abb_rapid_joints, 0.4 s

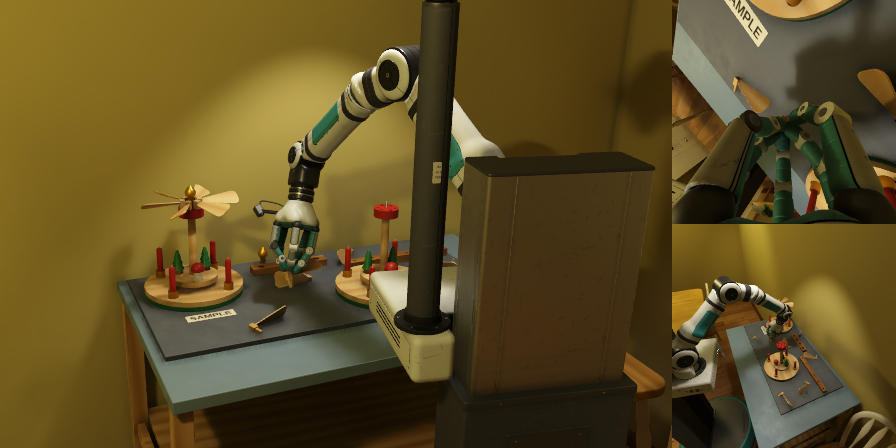R joints -25 42 88 23 67 96, 508 309 105, -38 21 -90, 7 -96 -26, 6, tips 0 -12 145, 23 -7 145, 8 -1 144, -9 10 149, -12 -4 145. Torso joints 647. Base. Camera -1111 563 772, 92 -20 -33, -21 -98 2
MoveAbsJ [-25.2,42.5,88.4,22.6,66.6,95.6], vmax, fine, tool0;
g_MoveTo 5.9;
Set_thumb [0.0,-11.7,145.0];
Set_index [22.7,-7.3,145.0];
Set_middle [8.1,-0.6,143.8];
Set_ring [-8.5,9.8,149.4];
Set_little [-12.1,-3.9,145.2];
Set_torso [646.8];
Set_base [0.0,0.0,0.0];

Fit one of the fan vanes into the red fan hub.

MoveAbsJ [-17.6,50.1,85.9,40.2,73.7,107.9], vmax, fine, tool0;
g_MoveTo 0.0;
Set_thumb [0.0,-11.5,145.0];
Set_index [23.0,-7.3,145.1];
Set_middle [2.5,3.3,144.6];
Set_ring [-1.6,2.2,144.2];
Set_little [-10.8,-3.1,144.4];
Set_base [0.0,-0.1,0.0];
